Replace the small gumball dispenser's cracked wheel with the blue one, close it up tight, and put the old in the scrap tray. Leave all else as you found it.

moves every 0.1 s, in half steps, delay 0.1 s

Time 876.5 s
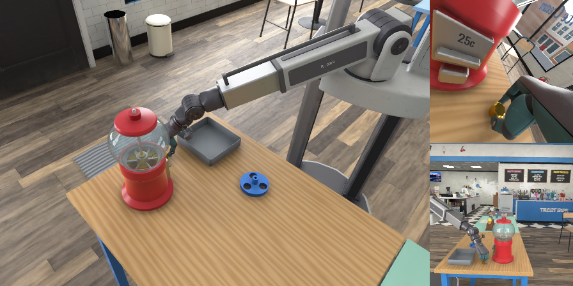C542 R459702452499600500400499494010t515525621i515566623m507533570r492528565l483531556e509644462

Rt500498500i499504500
Rt500493500i500508500m500500504r500500503l500499504
Rm500501505r500501506l500500504
Rt500497501i500505500m500502511l500500506
Rm500501506l499501509
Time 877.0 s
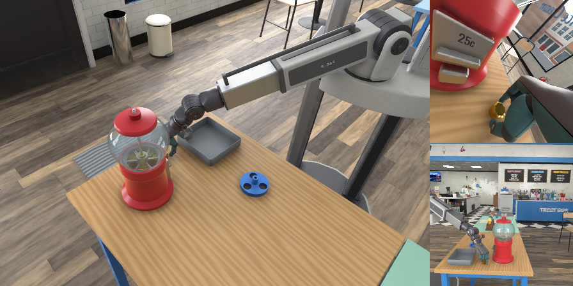C542 R459702452499600500400499494021t515519621i515574623m507533576r492529570l483531560e509644462

R498492499t500502501m500501504r499502507l499501509
R498466499500498500500t500501500i500501500m499501506
R497440498500494500500t500499500r500501503l500501504
R487422498501490498500t500499500r500501502
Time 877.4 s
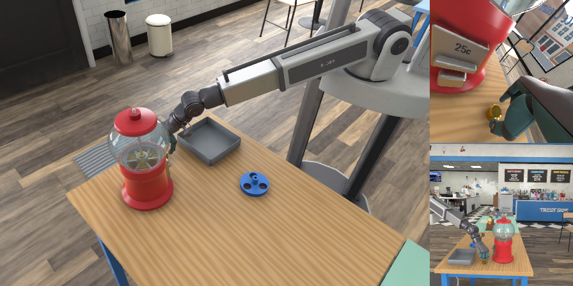C542 R458697452499600500400499493020t515520622i515575623m506534582r491531577l482532569e509641462

R475410498500488500500m500501503
R465406499500486500500m500502502l501500501
R461404498500486500500
R458404499500486500500m500501501
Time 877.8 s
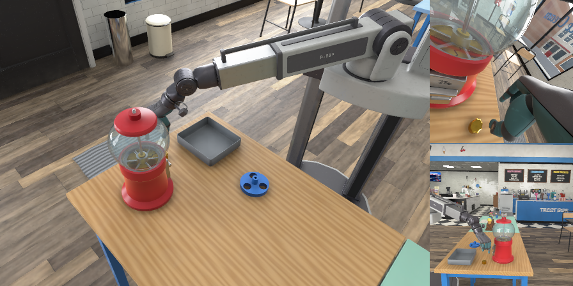C542 R451675452500600500402500482022t515519622i515576623m506536587r491532578l482532570e502621464

R458404499500486500500
R459406497500486500500
R461404494500484500500
R466404487500484500500
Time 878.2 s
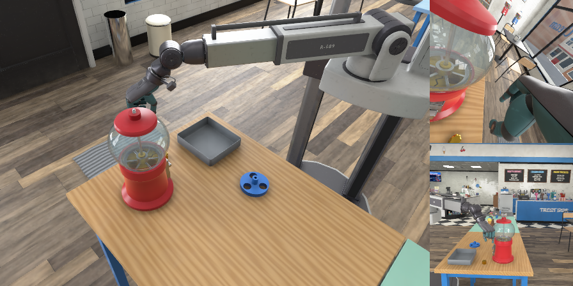C542 R443656452500600500404500472023t515519622i515576623m506537587r491532578l482532570e495607466

R471404479500484500500
R480406465500484500500
R490410453500482500500
R505418438500482500500
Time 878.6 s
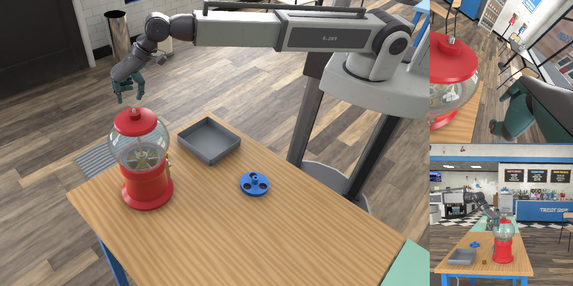C542 R438635446500600500408500461023t515519622i515576623m506537587r491532578l482532570e487589465

R515426426500482500500
R524438420498482499500
R532450415498484499500
R538460413500486500500
